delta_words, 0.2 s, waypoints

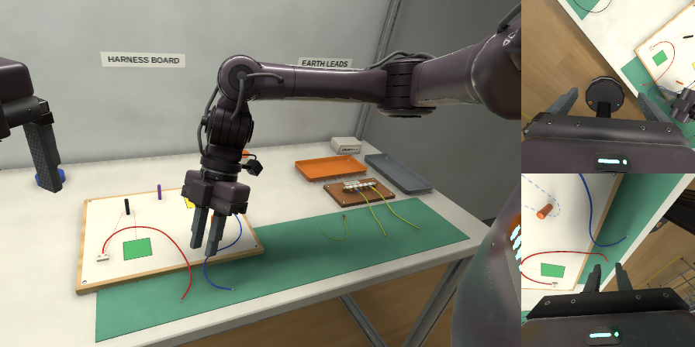R -56 399 405, -13 91 -40, 79 -15 -59, 26. L -220 195 218, 0 100 0, 39 0 92, 110. Camera 478, 5 52 85, 99 -11 0

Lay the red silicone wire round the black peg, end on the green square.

R left 7 down 12 near 7 tipaway 4 ccw 10 tipright 1 L right 1 away 1 tipaway 0
